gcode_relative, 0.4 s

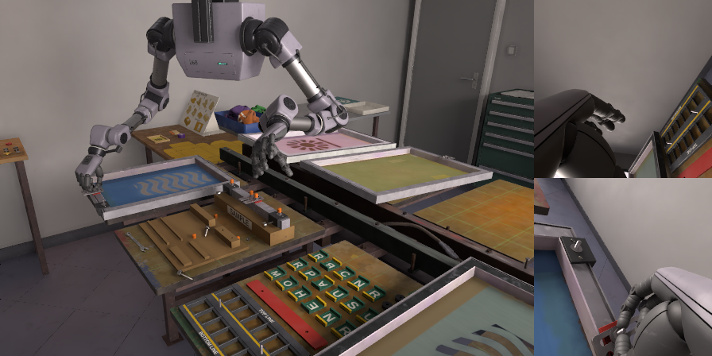R 322 -396 39, -1 1 -100, 100 7 -1, 0, tips 15 35 108, 22 55 109, 5 44 74, -11 40 66, -27 38 59. L 427 413 282, 42 53 -74, -90 36 -26, 96, tips 15 12 123, 26 -105 124, 5 -106 125, -16 -106 122, -40 -102 103. Base. Camera 1361 842 668, -84 -40 -36, -43 90 0

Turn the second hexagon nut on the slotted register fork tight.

T1 G91 G1 X-3.4 Y-0.8 Z-0.2 A0.1 B-0.2 C-45.6 S0.0
T1 M100 (thumb) 0.2 3.4 -1.0
T1 M100 (index) 0.0 -2.8 -1.0
T1 M100 (middle) 0.0 0.1 -4.7
T1 M100 (ring) 0.1 0.0 -4.3
T1 M100 (little) 0.1 -0.2 -2.6
